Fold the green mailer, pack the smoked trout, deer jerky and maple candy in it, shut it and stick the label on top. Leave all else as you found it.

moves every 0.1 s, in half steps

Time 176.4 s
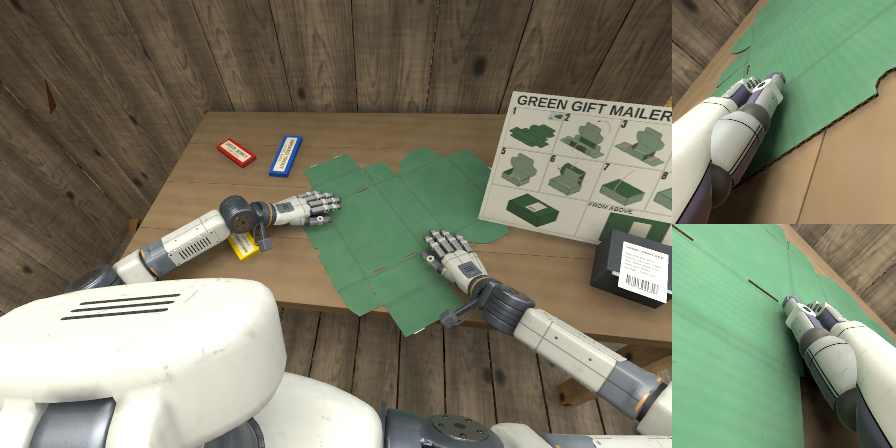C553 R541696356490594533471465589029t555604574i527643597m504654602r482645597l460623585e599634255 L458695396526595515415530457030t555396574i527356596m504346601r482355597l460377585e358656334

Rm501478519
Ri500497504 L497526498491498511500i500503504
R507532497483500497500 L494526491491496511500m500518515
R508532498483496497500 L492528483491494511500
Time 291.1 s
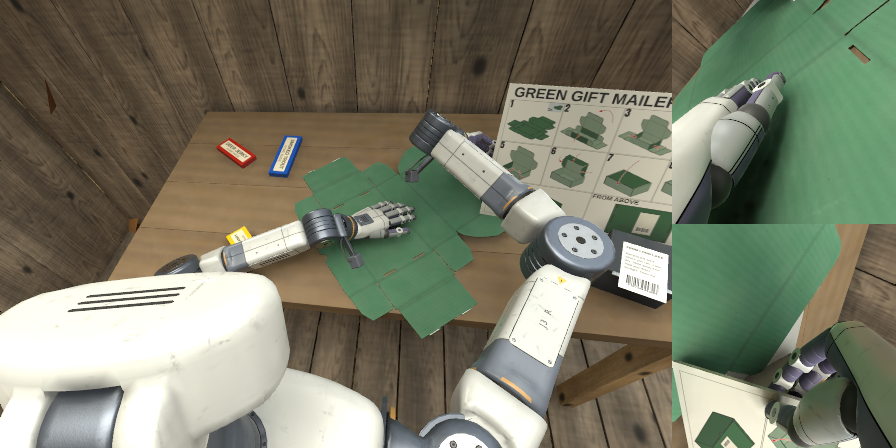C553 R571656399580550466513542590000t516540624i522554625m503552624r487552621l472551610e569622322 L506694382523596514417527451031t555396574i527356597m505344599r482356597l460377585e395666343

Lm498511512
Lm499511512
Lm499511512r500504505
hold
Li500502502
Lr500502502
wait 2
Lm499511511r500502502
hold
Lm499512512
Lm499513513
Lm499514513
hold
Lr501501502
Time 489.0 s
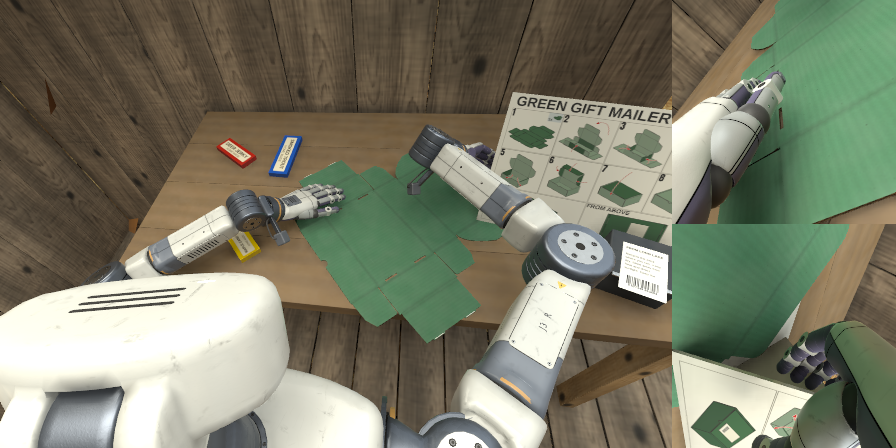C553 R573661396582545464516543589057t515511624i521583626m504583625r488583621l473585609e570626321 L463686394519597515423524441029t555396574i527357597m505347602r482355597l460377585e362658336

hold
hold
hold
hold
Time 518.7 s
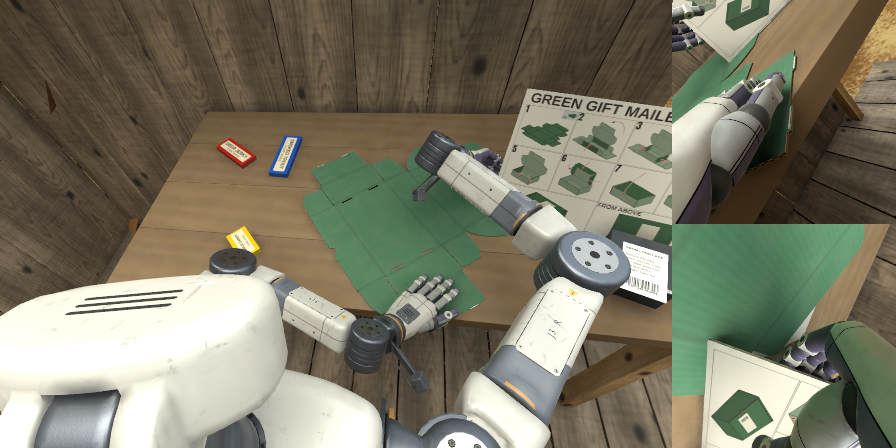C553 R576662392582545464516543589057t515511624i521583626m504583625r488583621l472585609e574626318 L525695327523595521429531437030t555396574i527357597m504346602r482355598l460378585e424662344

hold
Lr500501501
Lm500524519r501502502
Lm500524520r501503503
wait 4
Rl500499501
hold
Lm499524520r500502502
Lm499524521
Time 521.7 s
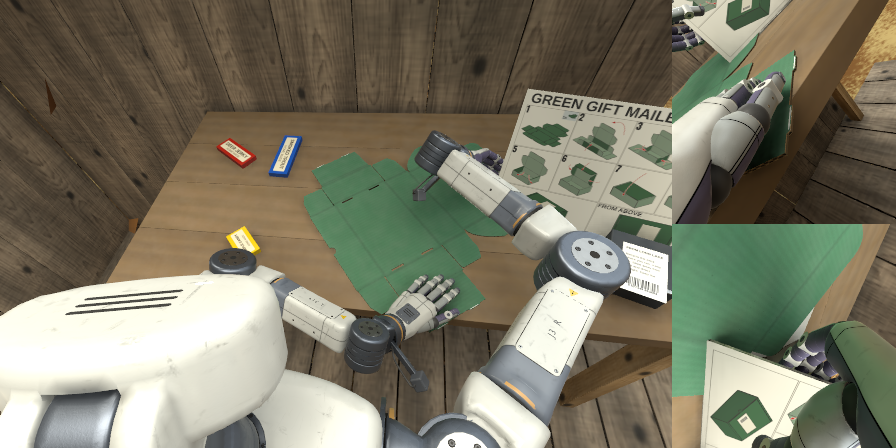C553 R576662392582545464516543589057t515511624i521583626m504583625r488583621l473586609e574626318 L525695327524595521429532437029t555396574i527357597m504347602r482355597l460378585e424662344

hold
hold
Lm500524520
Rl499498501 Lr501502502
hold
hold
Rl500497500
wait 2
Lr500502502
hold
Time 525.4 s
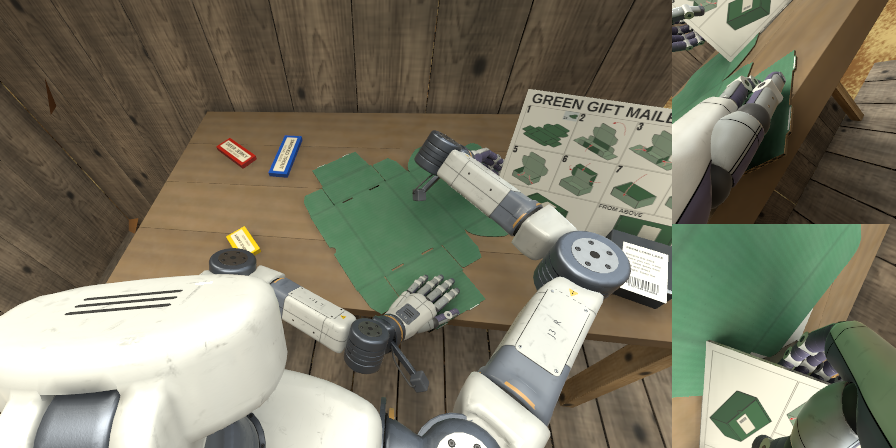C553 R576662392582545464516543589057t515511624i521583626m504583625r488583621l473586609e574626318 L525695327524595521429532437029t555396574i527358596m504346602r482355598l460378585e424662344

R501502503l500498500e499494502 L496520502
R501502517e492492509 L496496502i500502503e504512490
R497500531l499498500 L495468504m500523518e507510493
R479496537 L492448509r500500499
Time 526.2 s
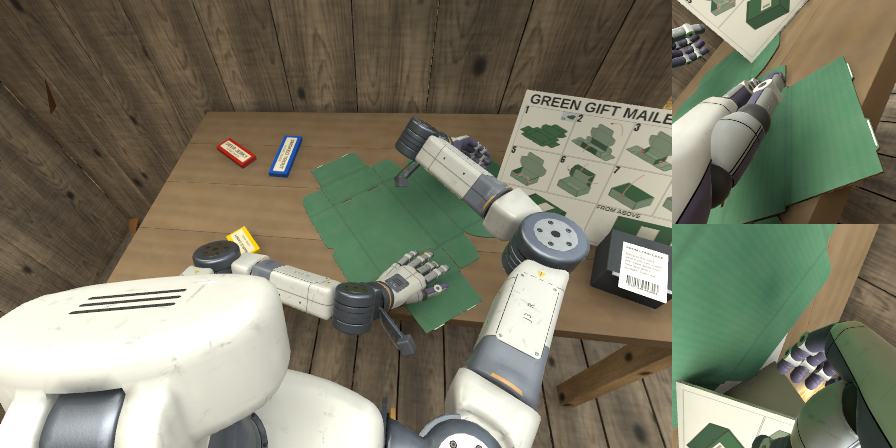C553 R565660403582545465515542589057t515511624i521583626m504583625r488583621l472585609e563624326 L518683339519597516426525438024t555396574i527357597m504358613r482356598l460378585e417659347

R452492531500496500500 L442498593498508499500e405472520
R469494519 L443500592500508500500m500493493e408472515
L444500593500508500500e412472509
L444500593500506500500e419470506
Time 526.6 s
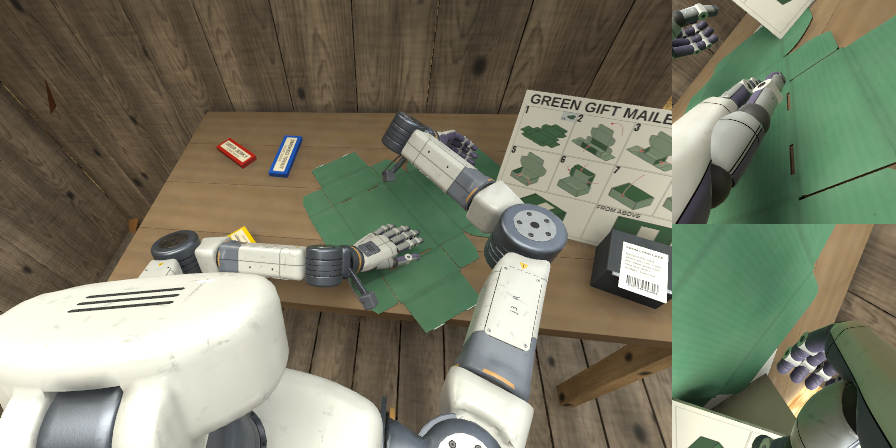C553 R560659406583545466514542590057t515511624i521583626m504583625r488583621l472585609e557624330 L506683358519597515422524442029t555396574i527356597m504347603r482355598l460378585e397653351

L444500593500506500500
L443502592500508500500
L443500594500508500500
L444500593500506500500
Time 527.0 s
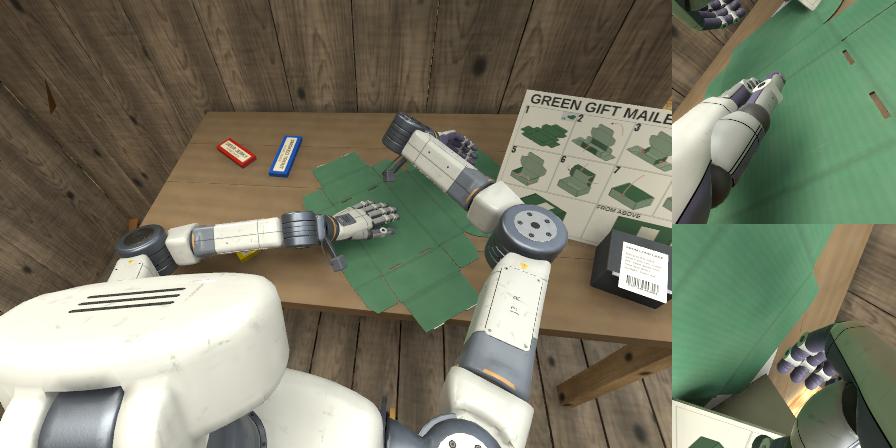C553 R560659406583545466513542590057t515511624i521583626m504583625r488583621l472585609e557624330 L494683377520597513419524446029t555396574i527356597m504347602r482355598l460378585e383647351

L444500593500506500500
L445500591500508500500
L443500594500508500500e469462500
L444500593500506500500e478466501
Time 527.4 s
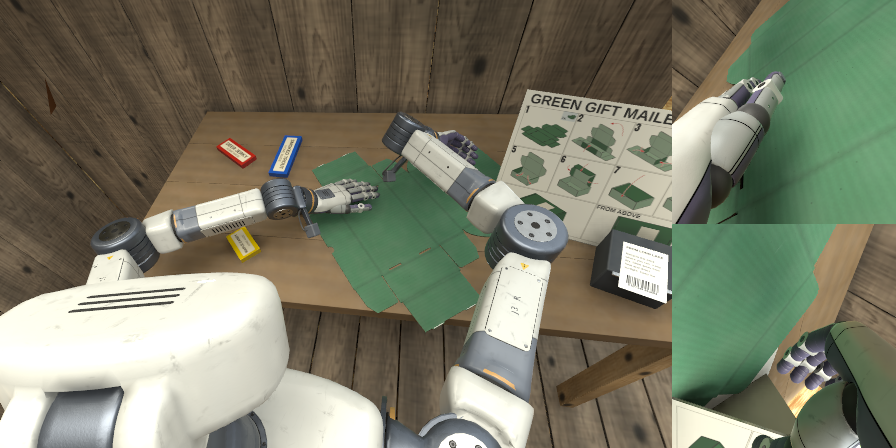C553 R560659406583545466513542590057t515511624i521583626m504583625r488583621l472585609e557624330 L482683396520597512416524451029t555396574i527356597m504347602r482355598l460378585e375640350

L444500590500506500500
L444500590500508500500
L446504586500508500500
L468524555
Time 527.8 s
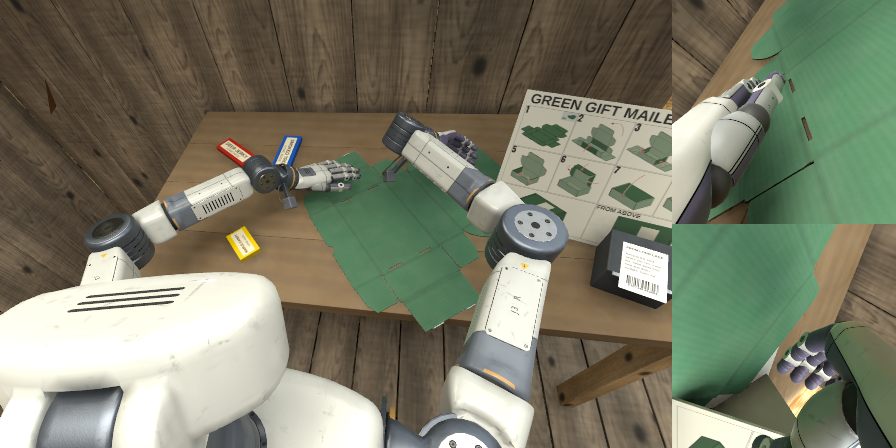C553 R560659406583545466513542590057t515511624i521583626m504583625r488583621l472585609e557624330 L471684414521597511414524455029t555396574i527356597m504347602r482355598l460378585e374637350

L489546521
L500550500
L501544498
L501542498
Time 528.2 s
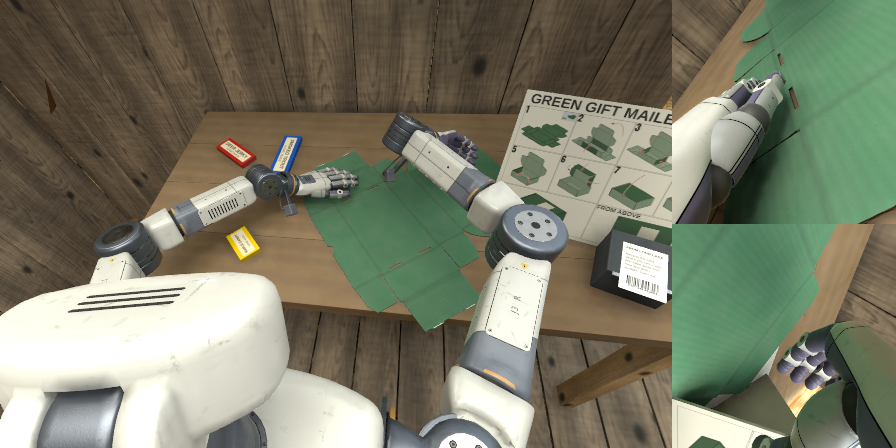C553 R560659406583545466513542590057t515511624i521583626m504583625r488583621l472585609e557624330 L471693415521597511414524455030t555396574i527356596m504345601r482355598l460378585e375642350

L499538497
L491530487499496502500i500501501
L484522476498494503500i500502503e477490495
L475518461497490505500r500503504e461486487
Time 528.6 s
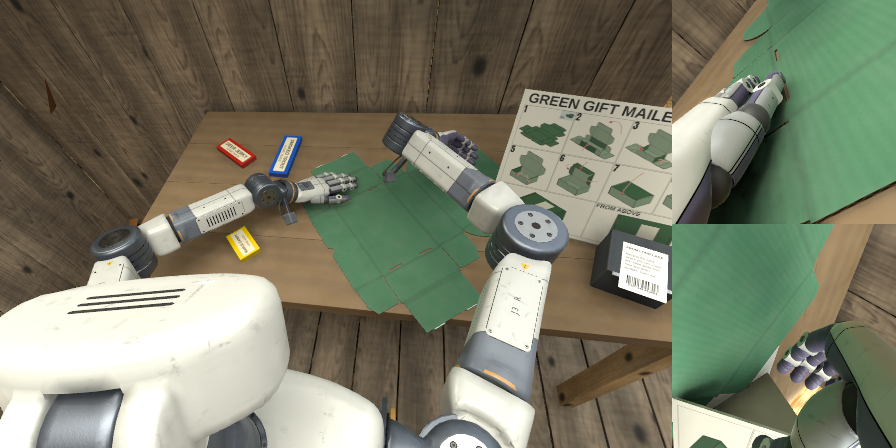C553 R560659406583545466513542590057t515511624i521583626m504583625r488583621l472585609e557624330 L469695413523596514416527453033t555396574i527353593m504342596r482352594l460378585e373643348

L465516450496486507500i500504505m501506507r500504505
L462516443494484506500i500505506m501507508
L462516443494484506500i500506506
L470518450494486506500i500506506r501505506
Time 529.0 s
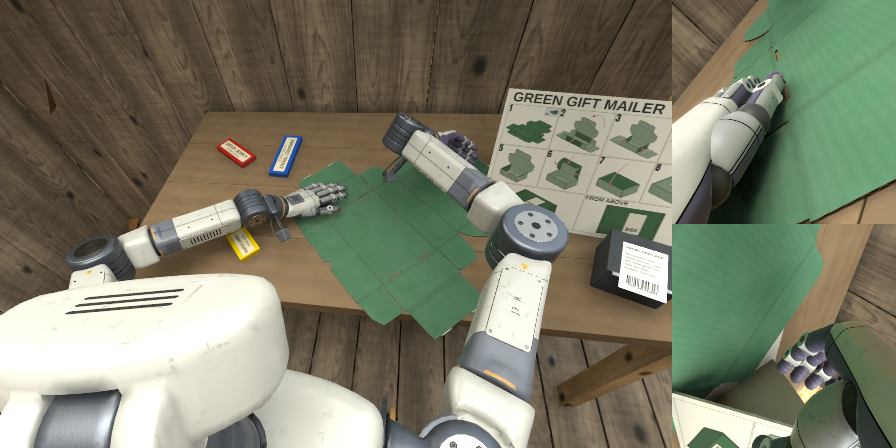C553 R560659406583545466513542590057t515511624i521583626m504583625r488583621l472585609e557624330 L463695402522596517422528444032t555396574i527354594m504343597r482353595l460378585e363643343

L476514464494488506500i501506507m500506508r501505506
L486494477i501505505m500507508r501506506
L492470490i500505506m500508509r500506506
L498452496i500505506m500508509r500505505
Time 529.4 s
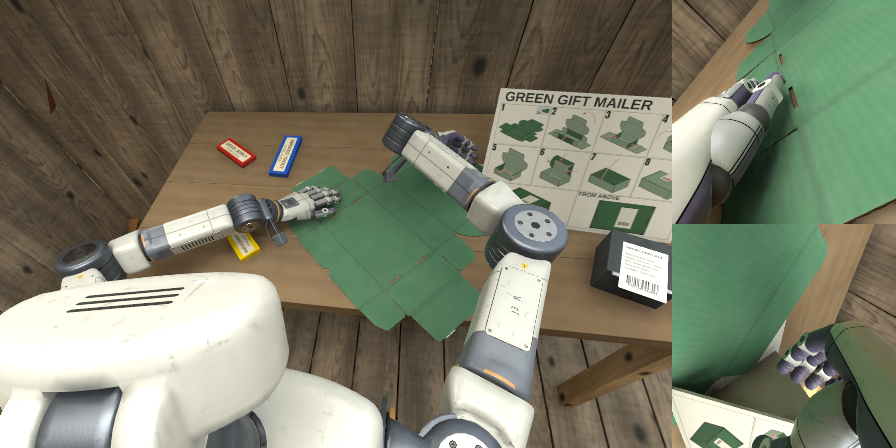C553 R560659406583545466513542590057t515511624i521583626m504583625r488583621l472585609e557624330 L460691399520597516424526441027t555396574i527359599m504349605r483359601l460378585e358643340

L498446499i500501502r500499499
L501462498i500498498m500498498r500497497
R500500500 Li500497496m500495495r500496497
Li500497497m500495495
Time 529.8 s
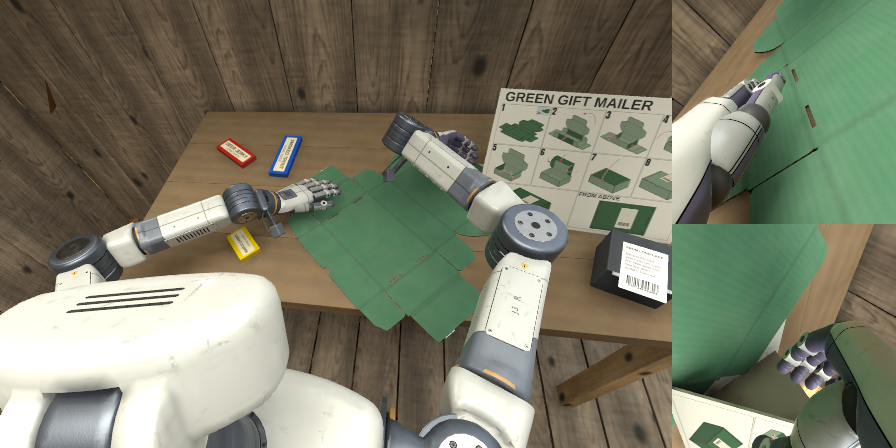C553 R560659406583545466513542590057t515511624i521583626m504583625r488583621l472585609e557624330 L460685398519597515424524440027t555396574i527358599m505349605r483356598l460378585e358640341

L500500500
Lr500499499
Lm500499499r500499498
Lm500499498
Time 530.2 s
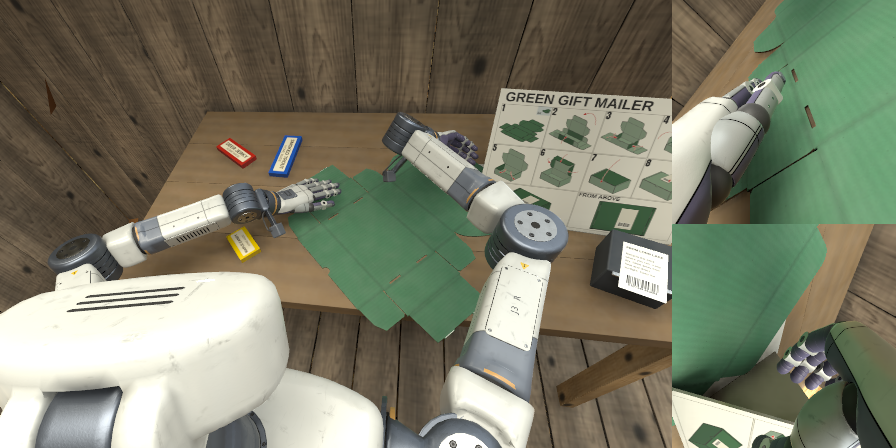C553 R560659406583545466513542590057t515511624i521583626m504583625r488583621l472585609e557624330 L460685398519597515423524440030t555396574i527356597m504346602r483355598l460378585e358640341

Li500500499
Lm500499498r500499498
Li499500500m500499498
Lm500498497
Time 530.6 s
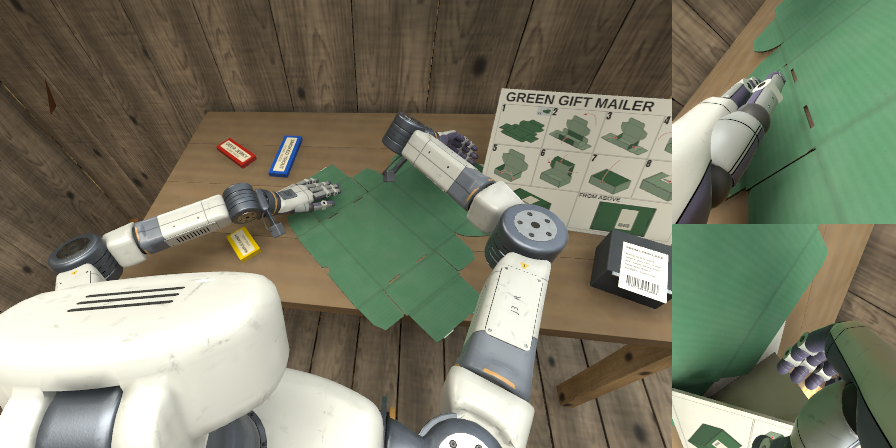C553 R560659406583545466513542590057t515511624i521583626m504583625r488583621l472585609e557624330 L460685398519597515423524440029t555396574i527356596m505349605r483357601l460378585e358640341

hold
Lr499497497
Lm500497497
Lr499497496
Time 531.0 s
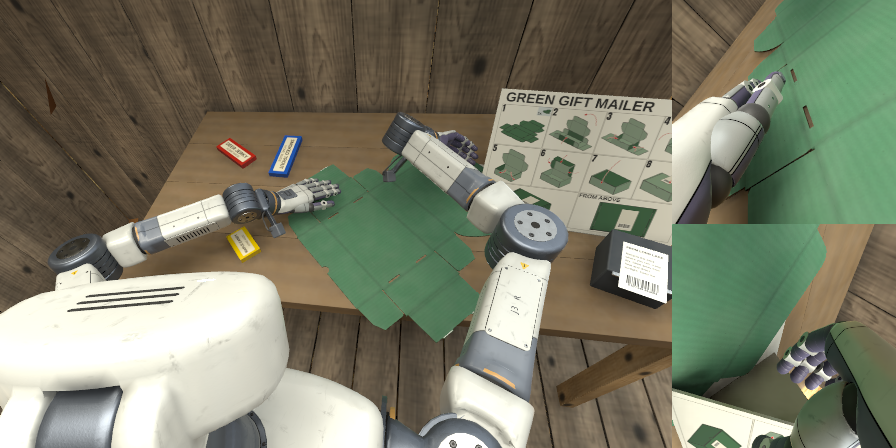C553 R560659406583545466513542590057t515511624i521583626m504583625r488583621l472585609e557624330 L460685398519597515423524440029t555396574i526356597m504347604r482355598l460378585e358640341

Lm500497496
Lm500498497r500500499
Lm500500499r500501501
Lm500501501
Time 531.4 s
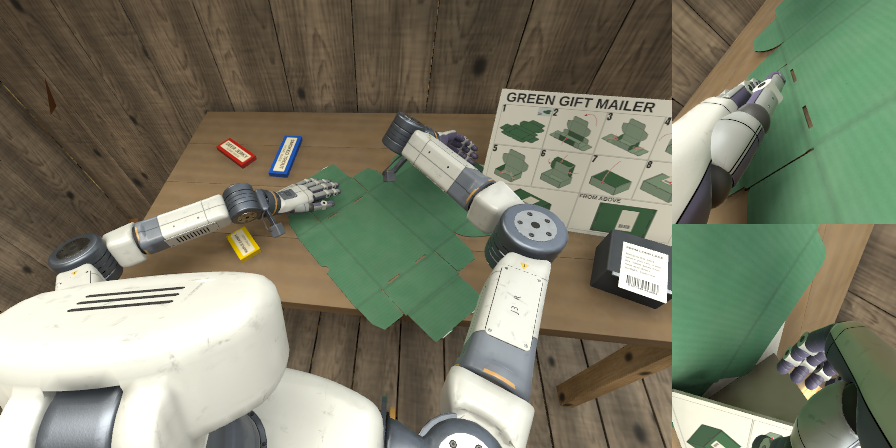C553 R560659406583545466513542590057t515511624i521583626m504583625r488583621l472585609e557624330 L460685398519597515423524440030t555396574i526356597m504346601r482355597l460378585e358640341

hold
hold
hold
hold
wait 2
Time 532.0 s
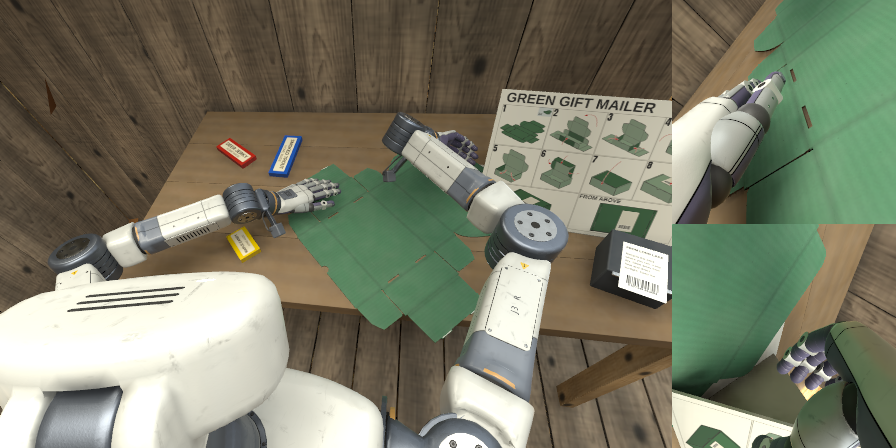C553 R560659406583545466513542590057t515511624i521583626m504583625r488583621l472585609e557624330 L460685398519597515423524440030t555396574i526356597m504347602r482355598l460378585e358640341

hold
hold
hold
hold
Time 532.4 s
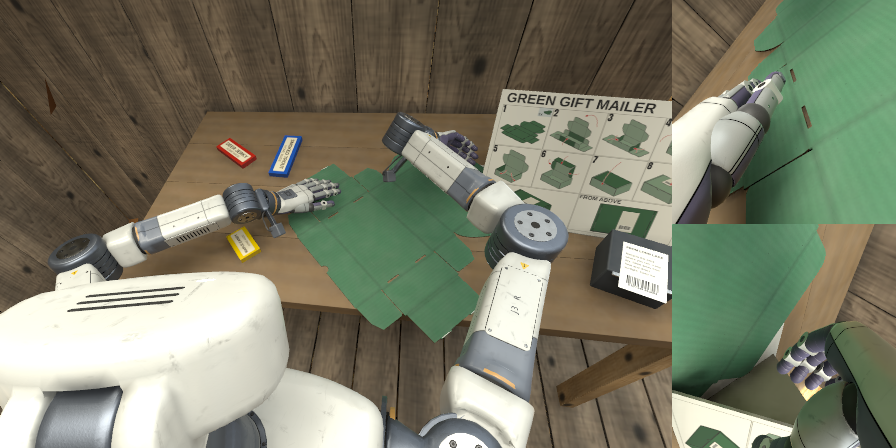C553 R560659406583545466513542590057t515511624i521583626m504583625r488583621l472585609e557624330 L460685398519597515423524440030t555396574i526356597m504347602r482355598l460378585e358640341

hold
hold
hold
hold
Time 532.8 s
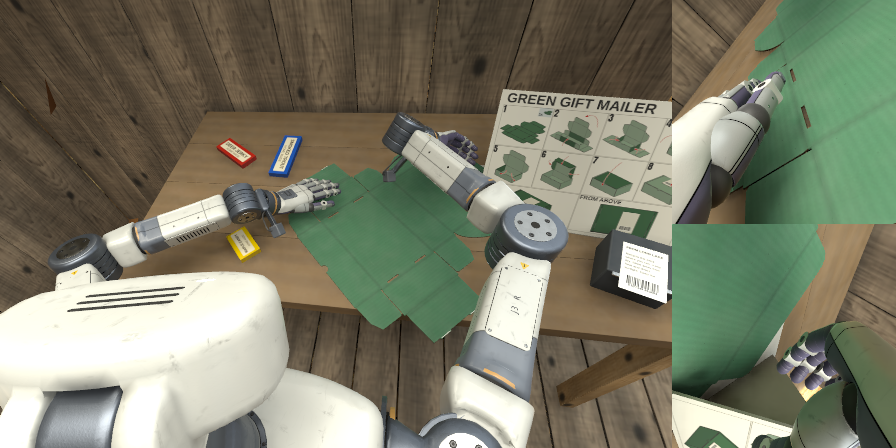C553 R560659406583545466513542590057t515511624i521583626m504583625r488583621l472585609e557624330 L460685398519597515423524440030t555396574i526356597m504347602r482355598l460378585e358640341

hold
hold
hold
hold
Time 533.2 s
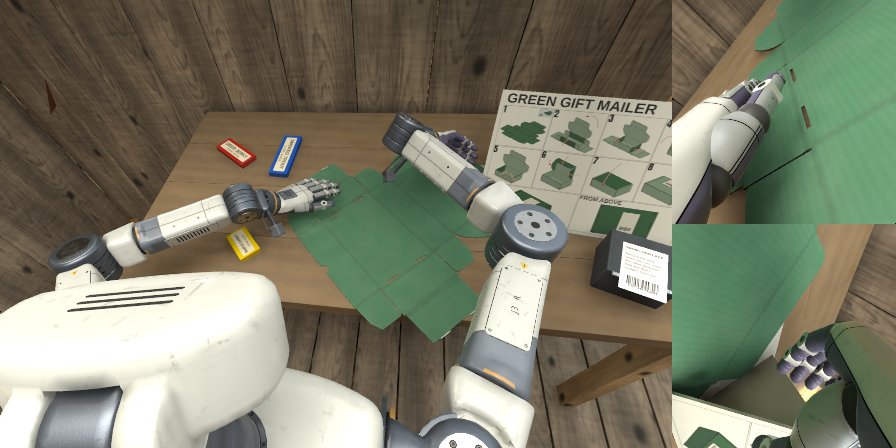C553 R560659406583545466513542590057t515511624i521583626m504583625r488583621l472585609e557624330 L460685398519597515423524440030t555396574i526356597m504347602r482355598l460378585e358640341

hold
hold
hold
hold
